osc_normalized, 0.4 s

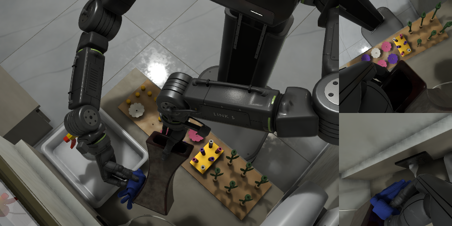R 608 -30 996, -8 98 -16, 64 -8 -77, 8, tips 10 25 106, 17 45 106, 3 46 106, -11 39 103, -24 40 92. L 505 28 1081, 73 -1 -68, 68 5 73, 56, tips 14 -8 105, 17 -76 105, 4 -75 105, -10 -75 102, -23 -78 91. Base. Camera 687 201 1912, -29 -25 -92, -52 85 -6

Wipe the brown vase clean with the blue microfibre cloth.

[0.064, -0.065, -0.050, 0.000, 0.000, 0.000, 1.00, 0.000, 0.000, 0.000, 0.000, 0.000, 0.000, 0.000, 0.000, 0.000, 0.000, 0.000, 0.000, 0.000, 0.000, 0.000, 0.000, 0.000, 0.000, 0.000, 0.000, 0.000, -0.01, 0.000, 0.000, 0.000, 0.000, 0.000, 0.000, 0.000, 0.000, 0.000, 0.000, 0.000, 0.000, 0.000, 0.000, 0.000, 0.000, 0.000, 0.000]
